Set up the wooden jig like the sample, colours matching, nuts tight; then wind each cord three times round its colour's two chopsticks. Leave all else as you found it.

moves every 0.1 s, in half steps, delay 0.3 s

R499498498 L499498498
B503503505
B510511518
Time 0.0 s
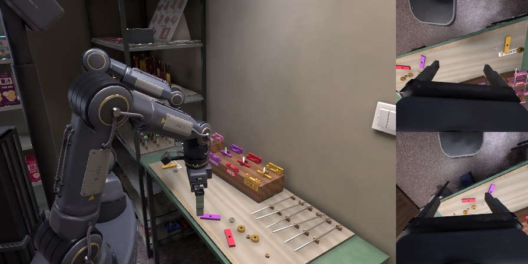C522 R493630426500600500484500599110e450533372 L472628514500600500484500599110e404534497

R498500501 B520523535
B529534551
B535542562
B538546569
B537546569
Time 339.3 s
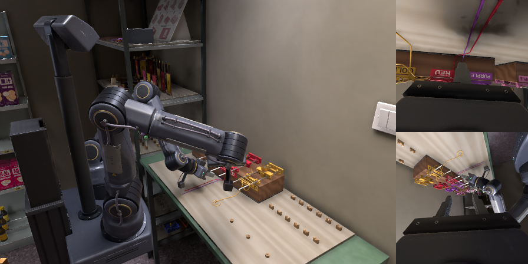C522 R514612453495562579400501494050e442550411 L511661527567557547442500582000e435567538

L454462573
L435488583
L429500585
L431520574
L439544557
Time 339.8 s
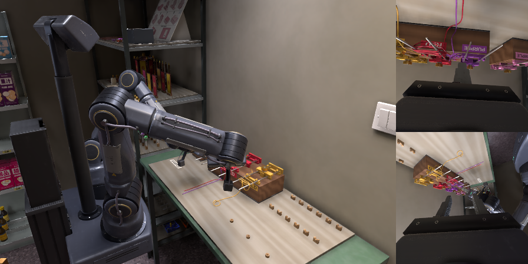C522 R514612453495562579400501494050e442550411 L507644540567557547443500582000e418558547

L454574528
L471594502
L486598483
L501584468
L522550445e577542469
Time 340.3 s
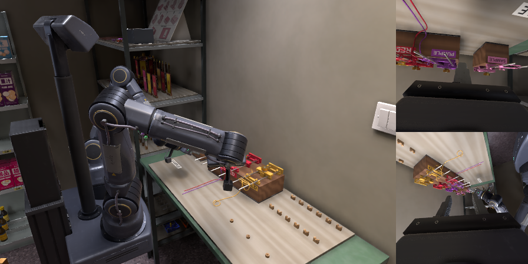C522 R514612453496562578400501494050e443550411 L492658554567557547443500582000e417560554

L544522424e564528449
L558502410
L559498411
L555482423500502500500
L548462445
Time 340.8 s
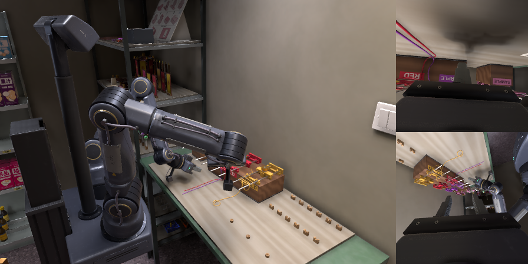C522 R514612453496562578400501494050e442550411 L500670539567557547442500582000e437570545

L534430478
L523406502
L511398521
L497408535
L473436558
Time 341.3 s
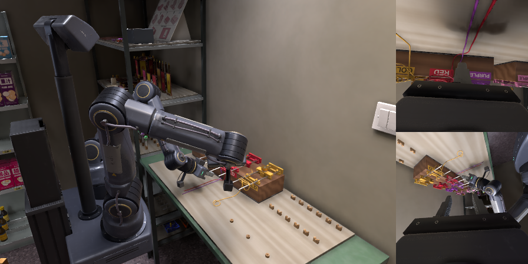C522 R514612453495562579400501494050e442550411 L510661527567557547443500582000e435567540

L448468574
L433490587
L430502586
L435526573
L446546552
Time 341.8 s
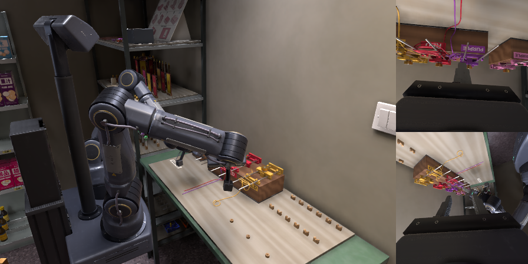C522 R514612453495562579400501494050e443550411 L503644542567557547443500582000e417558549

L466538529
hold
hold
hold
L499500498
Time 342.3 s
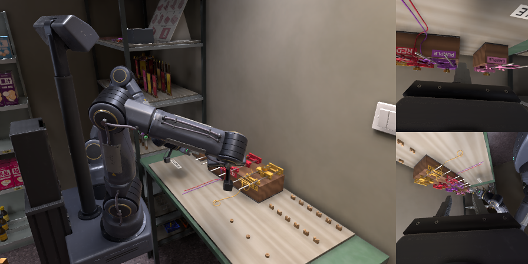C522 R514612453495562578400501494050e443550411 L493651554567557547443500582000e411557554

L497508499
L492544495
L487582492500498500500
L494594480
L507576467
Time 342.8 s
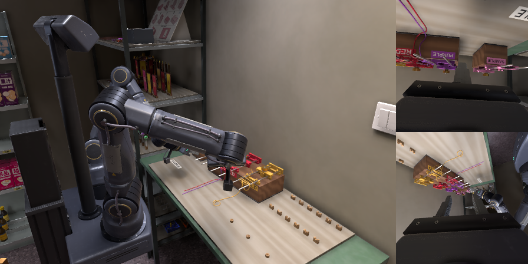C522 R514612453495562578400501494050e443550411 L493652554567557547443500582000e414559555

L527544442
L546520420
L559502407
L562500405
L562498405
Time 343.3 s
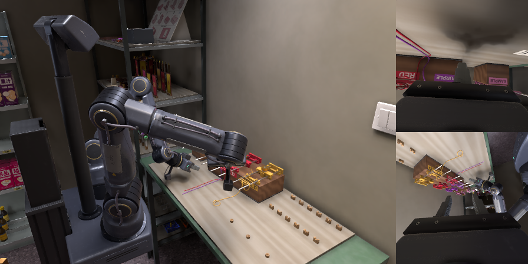C522 R514612453496562578400501494050e442550411 L495670545567557547442500582000e435571551

L559500407
L559500407
L556498413
L541498438
L524498463
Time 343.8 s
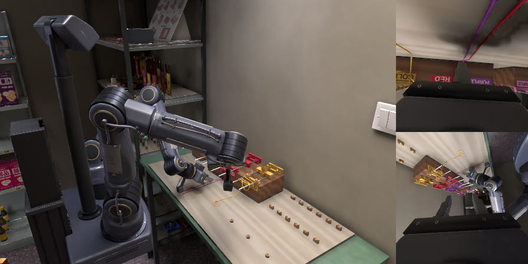C522 R514612453496562578400501494050e442550411 L513671518567557548442500581000e447579534

L496498505
L471496540
L453494571
L448488582
L461464568
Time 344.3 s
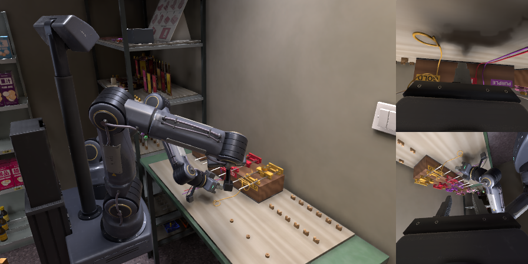C522 R514612453495562579400501494050e442550411 L518671511567557548442500582000e449580530

L484436549
L505412533
L521404525499500503500
L541426530494500509500
L558458541490500514500
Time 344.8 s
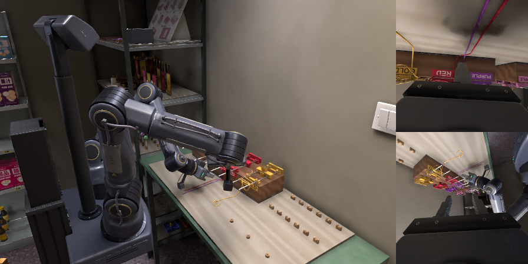C522 R514612453495562579400501494050e442550411 L510662527567557547442500582000e437569542

L568490549488500518500
L572502551486500519500
L572506551485500521500
L568506549486500519500
L553506537490500514500
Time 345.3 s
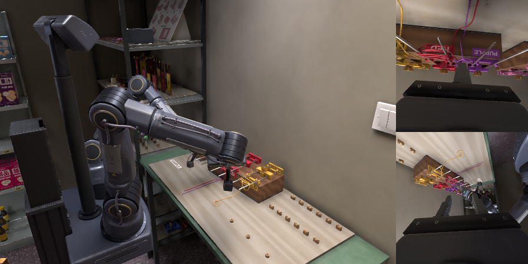C522 R514612453495562579400501494050e443550411 L523650536560567543442500582000e434569549

L535504528492500510500
L516500513
hold
hold
hold
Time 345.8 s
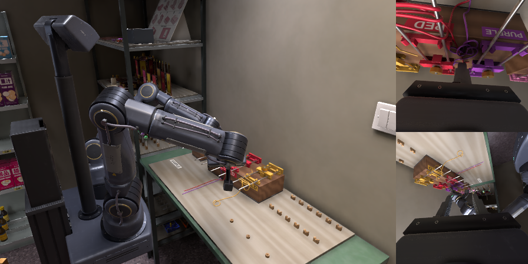C522 R514612453495562578400501494050e442550411 L537652547550579536442500581000e440578553

hold
L494486499
L493472497
L492452495
L490446495496496501524e486488504
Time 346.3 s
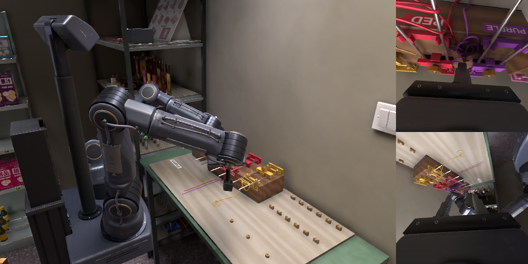C522 R514612453495562579400501494050e442550411 L537651546550579536442500581000e440577553

L488454496483486504500
L490478499472474509500
L492492498464462511500
L491500497459452515500
L491500497459448515500
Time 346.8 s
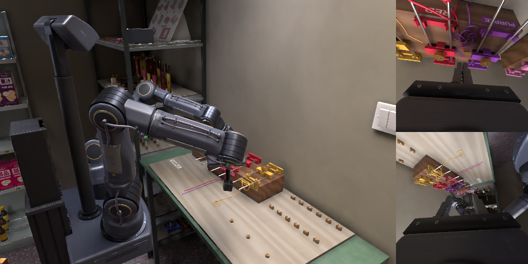C522 R514612453495562579400501494050e442550411 L535641545545584532434507575017e437575554

L492500498462446518500
L490500499465446520500
L489498498466444522500
L489498498472446523500
L492498498476452523500
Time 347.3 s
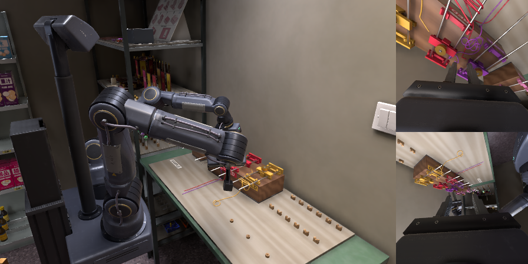C522 R514612453496562578400501494050e442550411 L534641545521597515407514535024e445583552

L493500497483464518500
L493498500490478511500
L496498501496490505500
L497498502
hold
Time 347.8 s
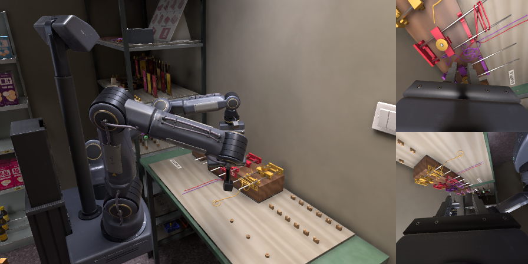C522 R514612453495562578400501494050e442550411 L532641544500600500400500496024e454594544

hold
B501500500
B510500500
B524500500
B536500500
B536500500
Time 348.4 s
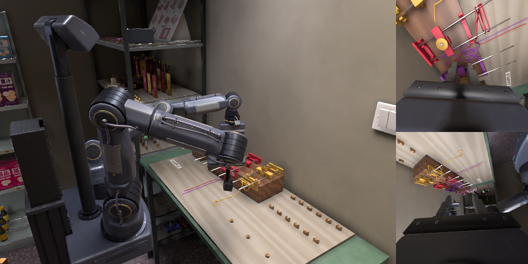C522 R514612453495562579400501494050e443550411 L532641544500600500400500495024e456595544

B525500500
hold
hold
hold
hold
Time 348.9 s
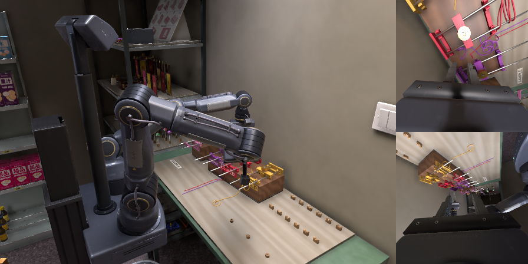C522 R528612461495562578400500493050e455550418 L546642552499600500400499495024e467594552

hold
hold
hold
L497510502
L498524504
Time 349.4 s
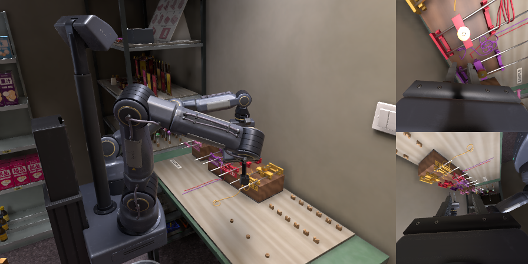C522 R526612461495562578400501494050e455550418 L545641551500600500400500495024e467595551

L499542506
L501554504
L499552503500498500500
L497540502
L496526501
